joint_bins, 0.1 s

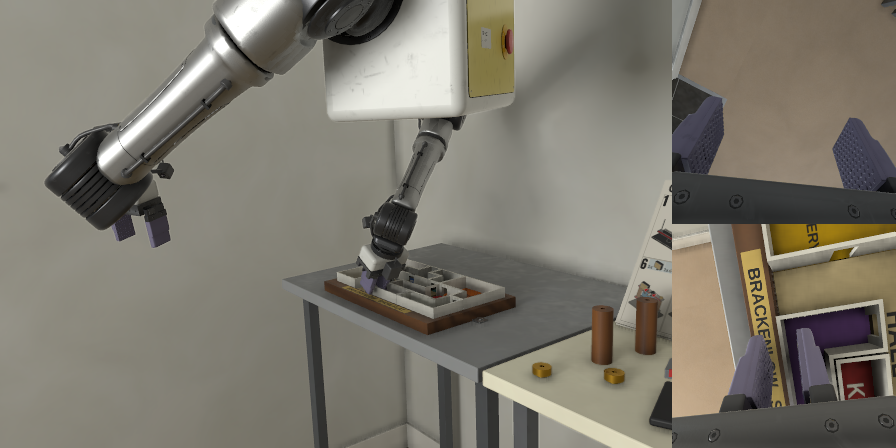R joints 36 64 -109 116 -6 -68 -50, 267 -377 49, 45 -27 -85, -52 -85 0, 24. L joints 54 11 -62 76 56 -91 134, 561 1 233, 0 -16 -99, -98 18 -3, 94. Torso joints 687. Base. Camera -282 861 462, 45 -87 -20, -89 -44 -6

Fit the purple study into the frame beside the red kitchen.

128 128 128 128 128 128 128 72 128 128 128 128 128 128 128 255 128 128 128 128
